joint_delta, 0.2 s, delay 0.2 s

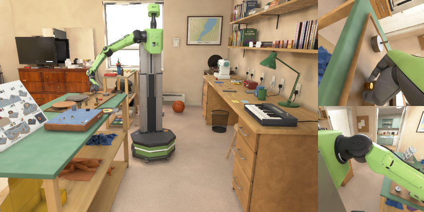R joints -45 60 49 49 4, 175 -635 20, 42 -40 -82, 69 73 0, 14, tips 15 27 124, 16 67 125, 6 44 74, -10 40 66. Torso joints 800. Base. Camera 2335 -573 475, -93 26 -27, 27 96 0

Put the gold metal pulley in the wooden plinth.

R500500500500500492t500506500i500493500m500500500r500501499 B500500500
